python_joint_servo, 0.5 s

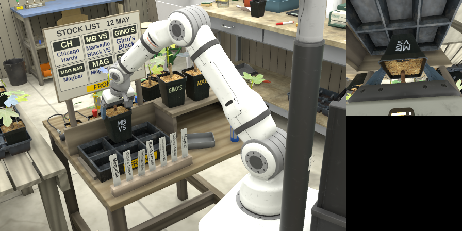R joints 4 34 93 -17 26 28, 734 -71 169, 45 -16 -88, 32 95 -1, 99. Torso joints 481. Base. Camera -315 814 822, 58 -68 -45, -78 -62 -7
arm.servo_j([0.062, 0.600, 1.621, -0.295, 0.460, 0.492])
arm.gripper.move(0.099)
torso.move(0.481)
base.move(0.000, 0.000, 0.000)

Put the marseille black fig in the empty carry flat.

arm.servo_j([0.058, 0.640, 1.684, -0.421, 0.336, 0.627])
arm.gripper.move(0.094)
